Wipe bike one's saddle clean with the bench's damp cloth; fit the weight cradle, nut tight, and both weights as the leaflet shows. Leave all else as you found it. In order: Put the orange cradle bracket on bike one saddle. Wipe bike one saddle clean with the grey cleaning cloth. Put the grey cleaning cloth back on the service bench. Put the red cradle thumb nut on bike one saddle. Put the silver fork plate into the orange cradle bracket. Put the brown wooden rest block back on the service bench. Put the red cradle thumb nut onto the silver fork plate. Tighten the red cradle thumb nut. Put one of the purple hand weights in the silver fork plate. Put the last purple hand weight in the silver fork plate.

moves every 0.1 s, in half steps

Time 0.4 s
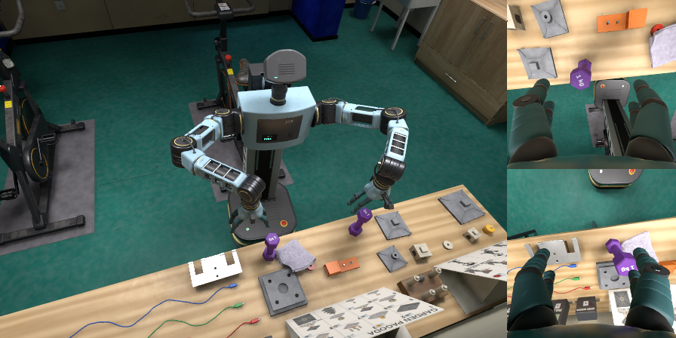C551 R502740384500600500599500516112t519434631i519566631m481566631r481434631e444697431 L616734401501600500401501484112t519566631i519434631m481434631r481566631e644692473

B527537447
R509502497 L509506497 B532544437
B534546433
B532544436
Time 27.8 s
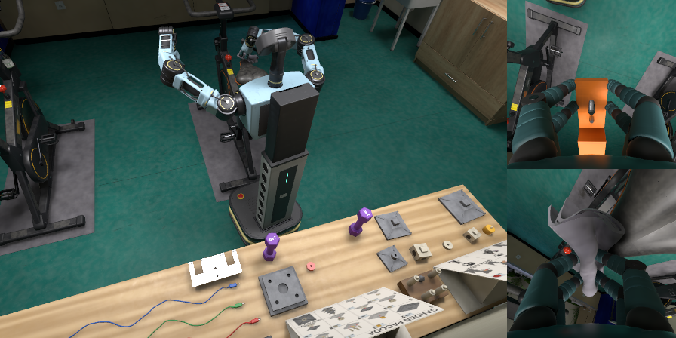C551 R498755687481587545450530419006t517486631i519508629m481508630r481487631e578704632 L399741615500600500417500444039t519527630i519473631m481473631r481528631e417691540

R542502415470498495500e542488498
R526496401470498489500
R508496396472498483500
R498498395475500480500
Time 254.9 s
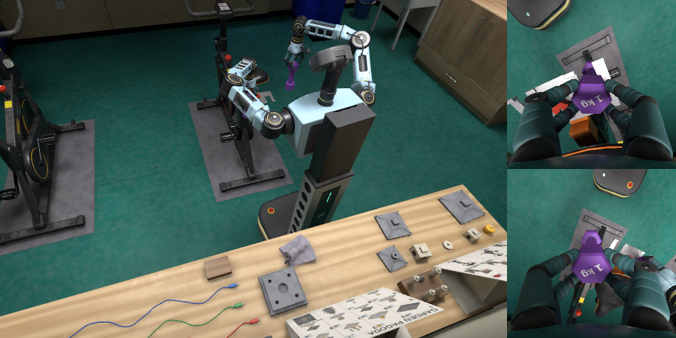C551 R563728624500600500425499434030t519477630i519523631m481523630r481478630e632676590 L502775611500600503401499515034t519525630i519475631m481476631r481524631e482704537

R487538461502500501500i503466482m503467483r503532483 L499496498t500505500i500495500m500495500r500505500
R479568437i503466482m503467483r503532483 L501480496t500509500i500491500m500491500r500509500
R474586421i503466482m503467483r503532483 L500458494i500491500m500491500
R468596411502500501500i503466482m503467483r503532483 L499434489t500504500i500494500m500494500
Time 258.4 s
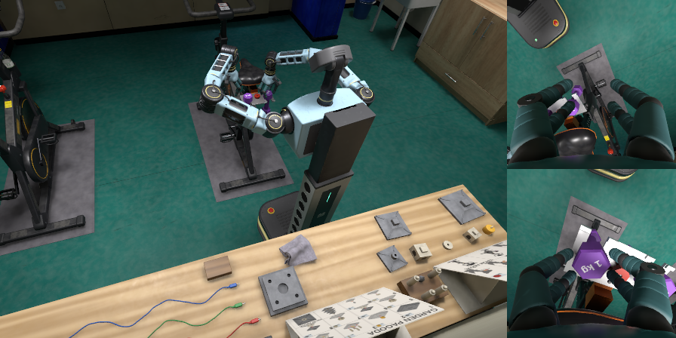C551 R531772620499600502424501434050t519467631i519533630m481532631r481468630e602699592 L478740576500600502401500515051t519534631i519467631m481467631r481533631e463693500

R534416483r500499501
R570412469i500499501
R604414454e611416506
R626416444e630416499
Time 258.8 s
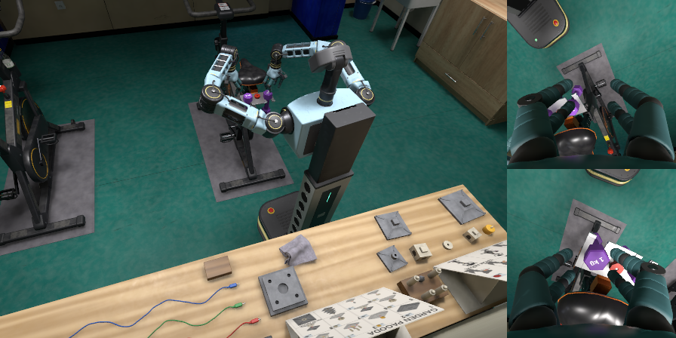C551 R539759616498600503424501435050t519467631i519533631m481533631r481467631e613688593 L477740576500600502401500515051t519534631i519467631m481467631r481533631e463693500

R633418440
R636420439
R626428442
R609440451
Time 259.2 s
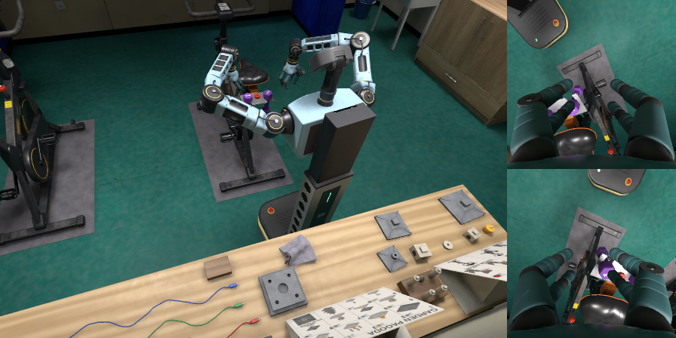C551 R560746607497600504424500435050t519467631i519533631m481533631r481467631e636677591 L478740576500600502401500515051t519534631i519467631m481467631r481533631e463693500

R580458464
R546476478
hold
hold
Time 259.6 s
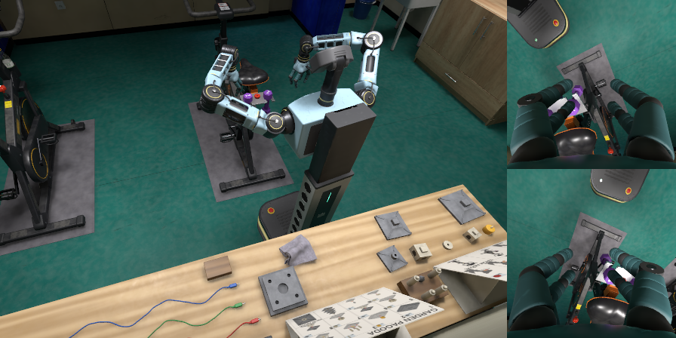C551 R570740603498600503425500434050t519467631i519533631m481533631r481467631e646675588 L478740576500600502401500515051t519534631i519467631m481467631r481533631e463693500

hold
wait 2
R502498499
hold
R504498501
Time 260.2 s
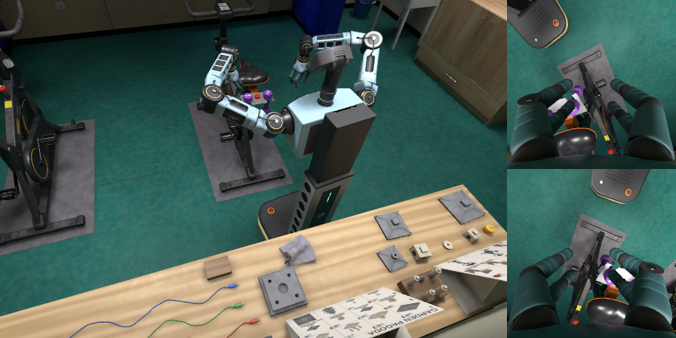C551 R570740603499600502424501434050t519467631i519533631m481533631r481467631e646675588 L478740576500600502401500515051t519534631i519467631m481467631r481533631e463693500

hold
R504498499
R502498499
hold
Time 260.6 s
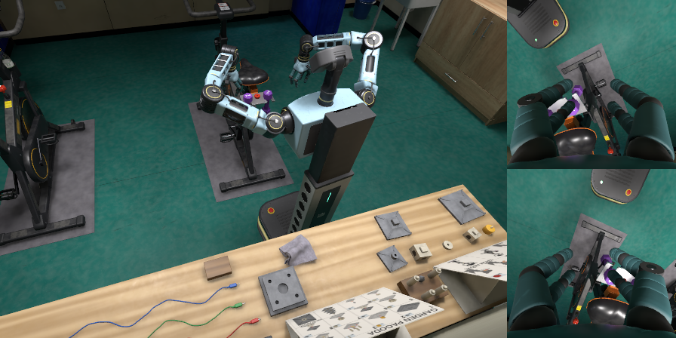C551 R571740603499600502424501434050t519467631i519533631m481533631r481467631e646675588 L478740576500600502401500515051t519534631i519467631m481467631r481533631e463693500

hold
hold
hold
hold
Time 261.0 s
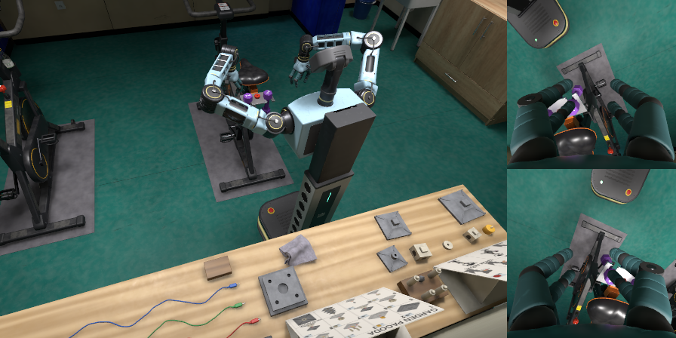C551 R570740603499600502424501434050t519467631i519533631m481533631r481467631e646675588 L478740576500600502401500515051t519534631i519467631m481467631r481533631e463693500

hold
hold
hold
hold
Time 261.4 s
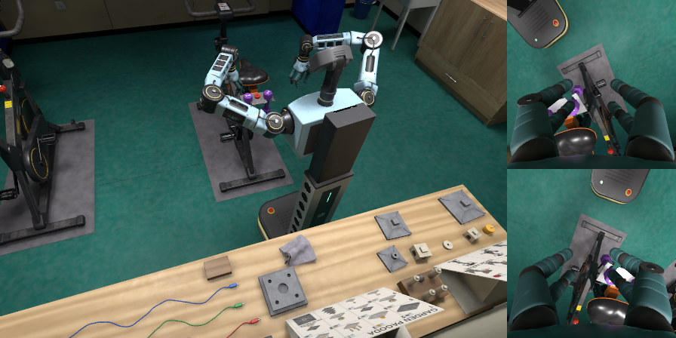C551 R570740603499600502424501434050t519467631i519533631m481533631r481467631e646675588 L478740576500600502401500515051t519534631i519467631m481467631r481533631e463693500

done
